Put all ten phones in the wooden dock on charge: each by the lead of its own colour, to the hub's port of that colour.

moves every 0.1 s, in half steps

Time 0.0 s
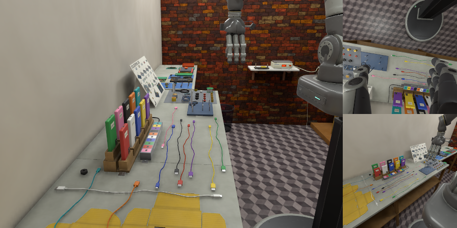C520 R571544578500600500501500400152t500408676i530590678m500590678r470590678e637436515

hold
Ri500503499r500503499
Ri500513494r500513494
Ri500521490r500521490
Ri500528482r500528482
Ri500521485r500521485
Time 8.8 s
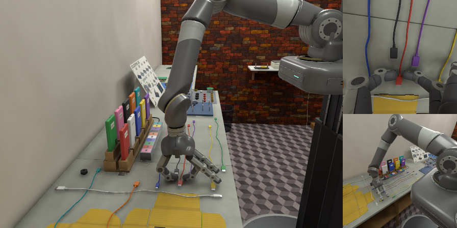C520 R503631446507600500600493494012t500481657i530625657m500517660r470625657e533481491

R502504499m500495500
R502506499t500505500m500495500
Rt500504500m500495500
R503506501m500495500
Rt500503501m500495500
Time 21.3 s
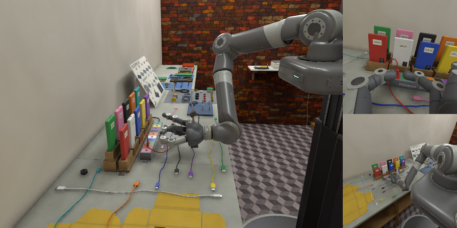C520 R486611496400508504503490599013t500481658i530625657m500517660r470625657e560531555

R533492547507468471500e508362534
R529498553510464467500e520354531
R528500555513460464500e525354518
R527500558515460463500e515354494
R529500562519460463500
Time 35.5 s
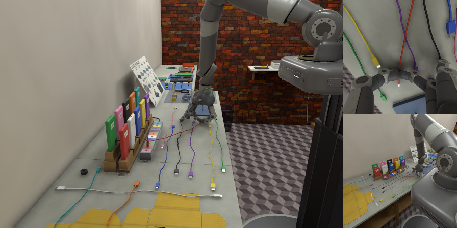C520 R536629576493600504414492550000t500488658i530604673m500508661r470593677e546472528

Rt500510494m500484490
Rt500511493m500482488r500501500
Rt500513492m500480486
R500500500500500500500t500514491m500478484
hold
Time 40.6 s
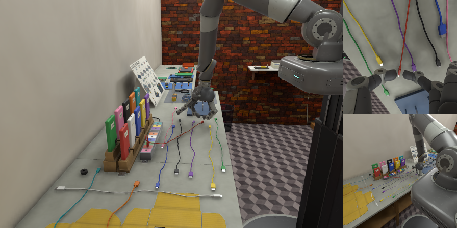C520 R535624574494600503415494553013t500481658i530623659m500517661r470625657e546468523

R489542494
R497530497501500502500
R500520500
R500512500
R500506500
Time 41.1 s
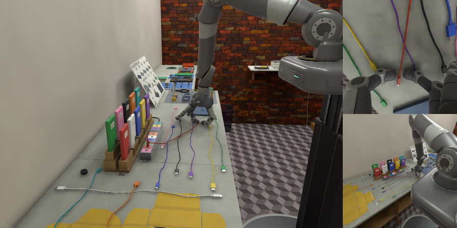C520 R534631574494600504415493553013t500481657i530623659m500517661r470625657e544474526

hold
Rt500500501
Rm500500499
Rt500504501i500502498m500495499
hold
Rt500504501m500495500
Rt500504500m500495500
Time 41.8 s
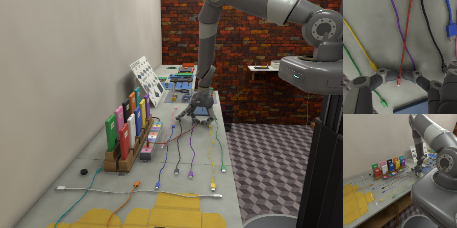C520 R534631574494600504415493553005t500484657i530622659m500512660r470625657e544474526

Rm500496500
Rt500503500m500495500
R498502501t500499500m500499500
Rt500502499i500501499m500495497r500498502
Ri500499500m500495497r500495504
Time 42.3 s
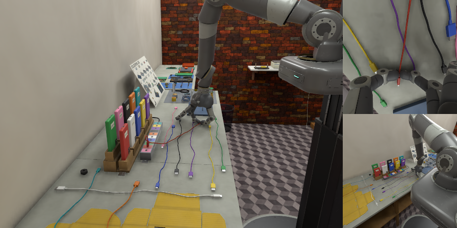C520 R534631574494600504415493553000t500486657i530622660m500509660r470624657e544474526

Rt500503499r500494505
Ri500500499r500494505
Ri500502498
hold
Rr500498501
hold
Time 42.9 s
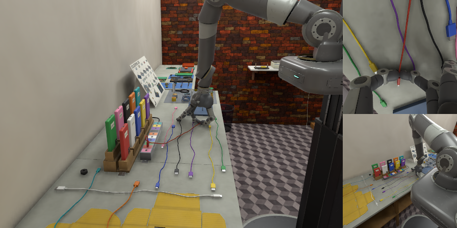C520 R534631574494600504415493553000t500486657i530616665m500509660r470616664e544474526

R499500498
R498496496
R497488493
R492474486e503478486
R487462480501498502500
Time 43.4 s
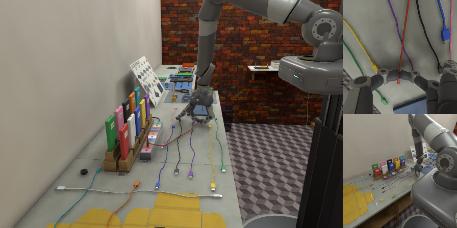C520 R533627571493600504415492552000t500486657i530615665m500509660r470616664e544472524

R484454474502494510500
R483450470505490517500
R488460477506488519500e554444535
R494474481503490518500e541464528
R495480485503490516500
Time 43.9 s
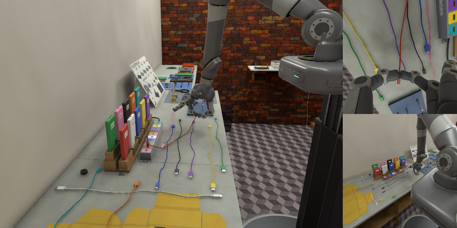C520 R529617565478597507413477544000t500486657i530615665m500509660r470616663e555457528

R494480485505490515500
R494482485505490515500
R491478484506488519500
R489470479508484529500
R487462475510480537500e505492496
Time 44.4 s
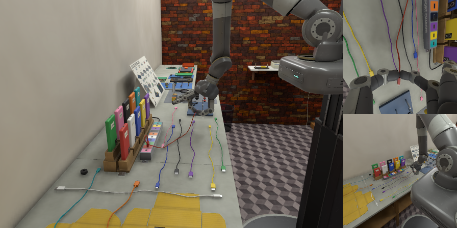C520 R526609560457590509416456531000t500486657i530615665m500509660r470616663e555454523

R485458471511476541500e523492529
R483454470514474546500e527500547
R482450469513474551500
R481448467510474554500
R481446467503476558500
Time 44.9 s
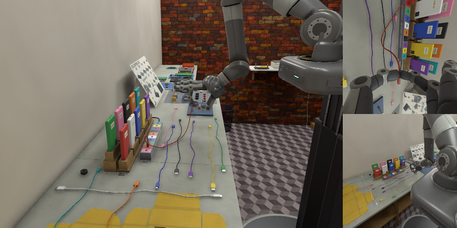C520 R520595551420560503440420506000t500486657i530615665m500509660r470616663e561455534

R484446472496480561500
R485446476489484561500
R487446475486484563500
R487444475484484564500
R486446478482484564500
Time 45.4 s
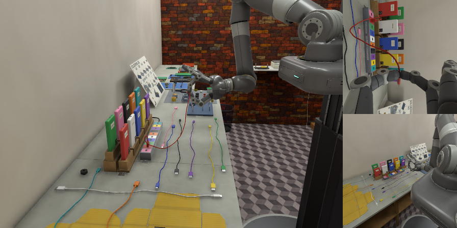C520 R516579544401508487491401509000t500487657i530615665m500509660r470616663e575473561

R484446479482484564500
R484446479484484564500e555606561
R483444477484484564500e544606546
R481446476484484564500e537608534
R481446476484486564500
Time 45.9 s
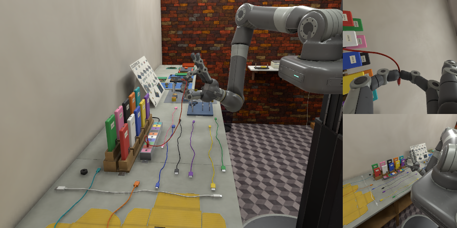C520 R511562538416450478545414524000t500487657i530615665m500509660r470616663e588500576

R482444477484486564500
R482444477485484561500
R480448478485486556500
R484458483488490547500
R491470489492492532500
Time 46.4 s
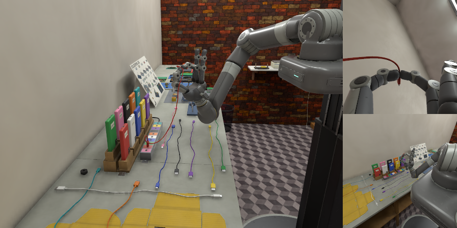C520 R507548533455413479577450540000t500487657i530615665m500509660r470616663e592528576

Re507528497
R503506503503502492500
R511526510507506471500
R516542517511510454500
R519550520514512446500
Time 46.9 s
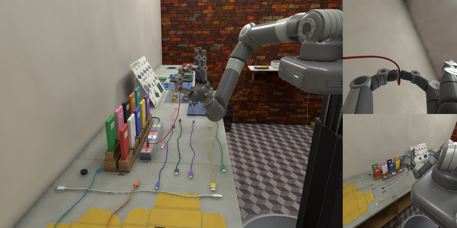C520 R509554535436427477565432534000t500487657i530615665m500509660r470616663e594522578

R520554522514512442500
R518556523513512440500
R518554523515514439500
R518554523515514439500e464392472
R518554521515512439500e454394459
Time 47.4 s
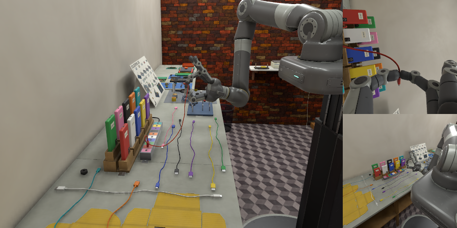C520 R514571542405477481520403517000t500487657i530615665m500509660r470616663e589493575

R515554520513512440500e450398450
R515552520513514440500
R513552520515514439500
R513554520515514439500
R513554520513514440500
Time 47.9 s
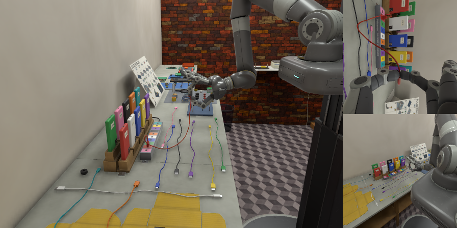C520 R518587548406534494466406505000t500487657i530615665m500509660r470616663e575467558

R512552523510516441500
R512550523504516444500
R513550525499520446500
R514548527493522449500e463464420
R515546529489524450500
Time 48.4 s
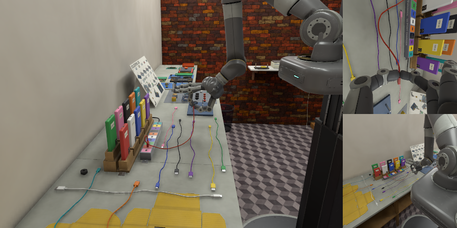C520 R523602555434575507426434515000t500487657i530615665m500509660r470616663e563453535

R515546530488526453500
R515546530486526454500
R512542528489524459500
R508530523494518470500
R506522515493512479500
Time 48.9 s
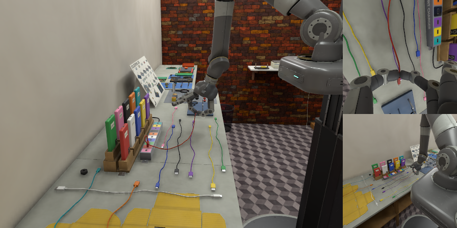C520 R527613562466594508414465537000t500487657i530615665m500509660r470616663e561453532

R509520511494510481500
R509520511494510481500
R506520513495510483500
R505516515496508486500
R505512517498506490500
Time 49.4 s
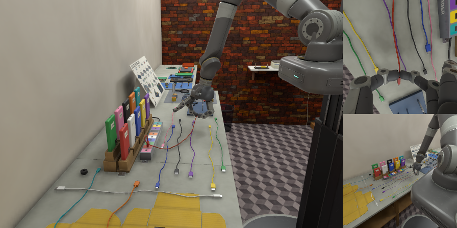C520 R530618566482598506413481546000t500487657i530615665m500509660r470616663e576457552

R506514513498506490500
R503516507497506488500
R507518510495506489500
R512526517495506489500
R513534520498506490500
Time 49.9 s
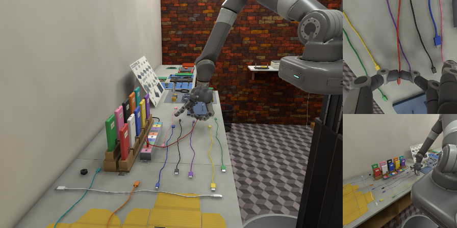C520 R532624570493600504415492552000t500487657i530615665m500509660r470616663e582466562

R512532519
R512526517
R510518513500500500500
R506512508
hold
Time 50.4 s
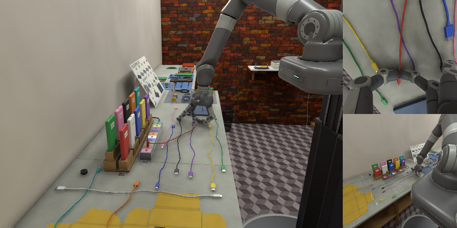C520 R534630574494600504415493552000t500487657i530615665m500509660r470616663e581472565

hold
hold
hold
Rt500502499i500503498m500496498r500501500
Rt500499500i500507494m500501499r500504497
Rt500496501i500509492m500506500r500507495
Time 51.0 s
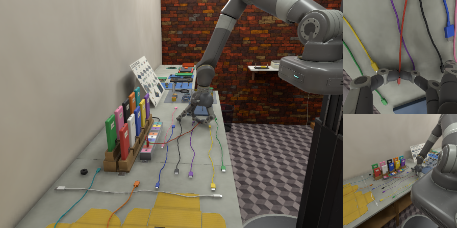C520 R534630573494600504415493552000t500486657i530617664m500509660r470618663e581472564

R501500502t500495501i500506495m500508500r500507494
Rt500495501i500505496
Rt500497500
Rr500503497
Rr500503497
hold
R500498500
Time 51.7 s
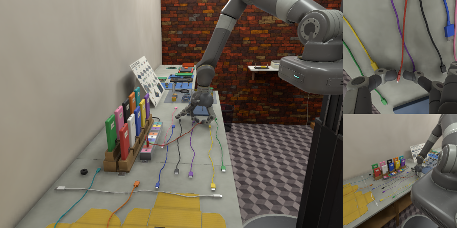C520 R534630574494600504415493552012t500481658i530624658m500517660r470621661e581472565

R500496500
R500494500r500503497
R503488503
R505476507
R506466508500502500500r500503497e531480506
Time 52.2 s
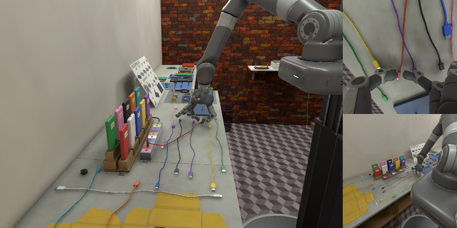C520 R535626574494600504415493552012t500481658i530624658m500517660r470619662e583470564

R507458510e535476505
R507462510r500503497
R503472507r500503497
R502486504r500503497
hold
